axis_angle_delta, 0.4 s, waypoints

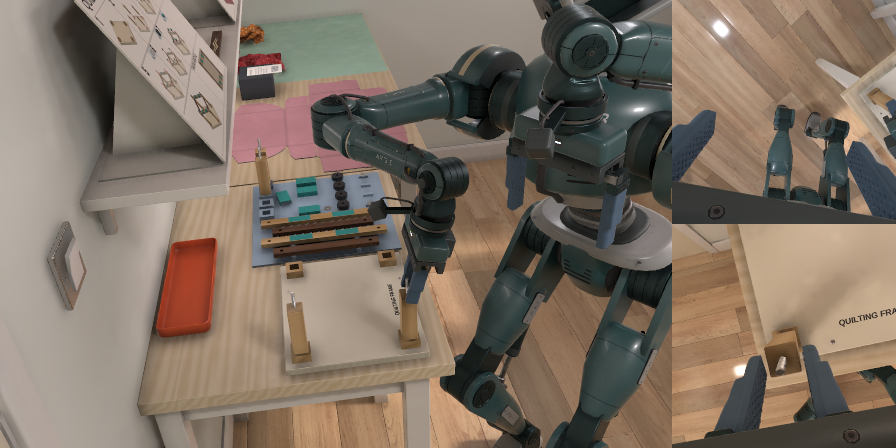R 432 -50 133, 21 -15 -97, -57 -82 0, 32. L 450 214 398, 0 0 -100, 0 -100 0, 110. Base. Camera 1051 571 840, -51 -66 -55, -76 65 -8

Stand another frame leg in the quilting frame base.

right position: -1.4 -4.6 4.7
left position: 0.0 0.0 0.0
base: 0.0 0.0 0.0
